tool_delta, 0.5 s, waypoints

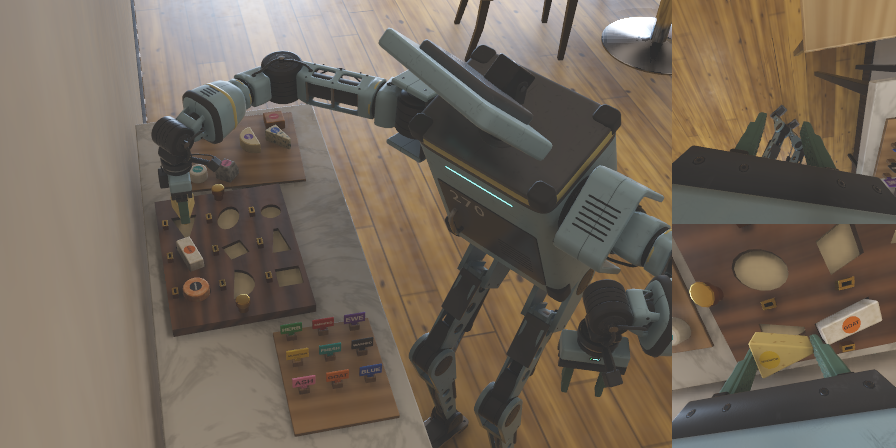R -342 1356 1516, 0 100 1, 22 1 -98, 70. L 450 1260 939, 0 100 0, -99 0 16, 48. Base. Camera 1441, 1 68 73, 100 -1 0

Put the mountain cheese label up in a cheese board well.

R498500513500499498490 L500500500 B500500500
